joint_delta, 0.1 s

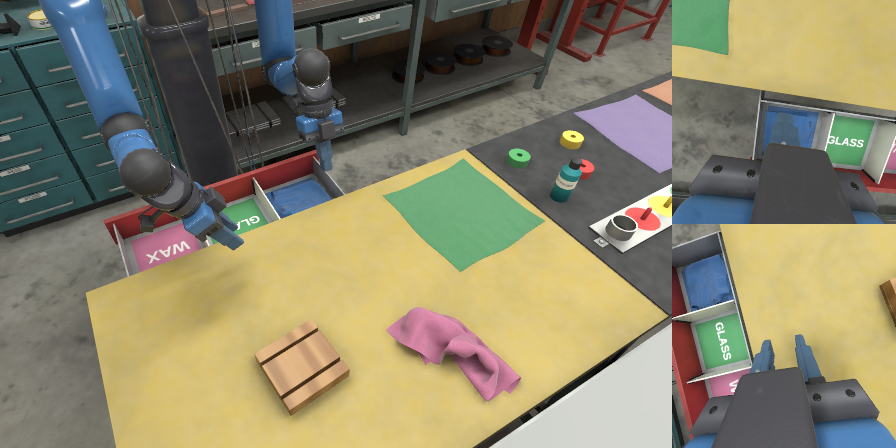R joints -2 18 99 30 -111 -71, 537 -93 913, 4 47 -88, 100 -8 0, 32. L joints -7 -8 132 -2 -107 6, 414 179 898, 29 -1 -96, -1 -100 1, 0. Torso joints 668. Base. Camera 1144 -189 1564, -60 33 -73, 47 88 0

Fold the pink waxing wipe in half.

L498558457499531498500 B500500500
